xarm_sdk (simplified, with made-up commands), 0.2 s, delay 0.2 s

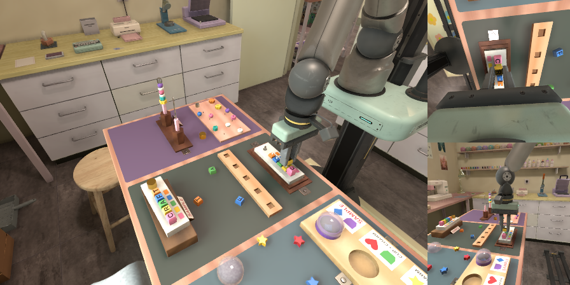R 482 126 62, 0 1 -100, 100 -1 0, 17. Camera 859 415 495, -36 -67 -65, -87 49 -2
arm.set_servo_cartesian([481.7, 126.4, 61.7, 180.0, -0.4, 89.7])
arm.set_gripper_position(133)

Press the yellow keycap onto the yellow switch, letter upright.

arm.set_servo_cartesian([480.8, 125.9, 43.7, 180.0, -0.3, 89.8])
arm.set_gripper_position(1)
